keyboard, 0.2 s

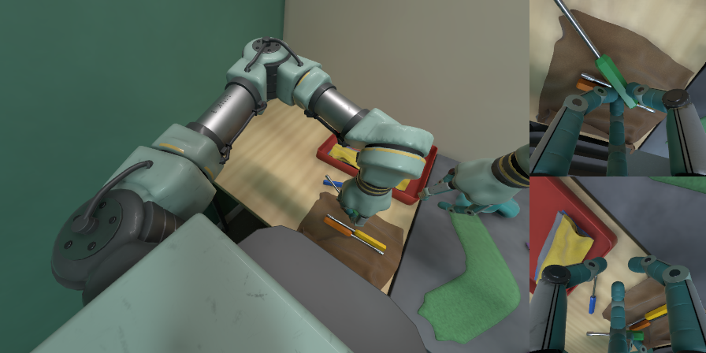R 432 377 245, 4 95 30, -49 28 -82, 31, tips 0 -24 147, 20 11 147, -20 12 147. L 227 410 218, 17 98 11, 92 -20 32, 7, tips 0 20 146, 5 -5 146, -6 -5 146. Base. Camera 481, 0 77 64, 100 0 0

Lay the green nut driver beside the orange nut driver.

R> d3 w4 L> d4 f2 s15 q8 x7
